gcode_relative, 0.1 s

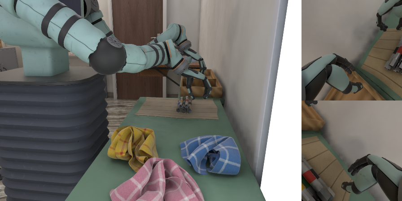R 537 39 66, 14 1 -99, 99 9 14, 28, tips 12 19 104, 18 60 105, 4 60 105. L 526 240 111, -1 0 -100, -96 28 1, 33, tips 13 -17 104, 18 -62 105, 4 -64 105. Base. Camera 482 -786 297, -14 95 -29, 99 14 -1

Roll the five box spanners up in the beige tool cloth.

T1 G91 G1 X9.4 Y-7.5 Z-1.0 A-0.3 B1.8 C0.9 S32.5
T1 M100 (thumb) -0.1 -1.4 0.0
T1 M100 (index) 0.0 1.6 0.0
T1 M100 (middle) 0.0 1.5 -0.1
T2 G91 G1 X14.1 Y-12.5 Z-8.8 A0.0 B0.1 C1.1 S34.1
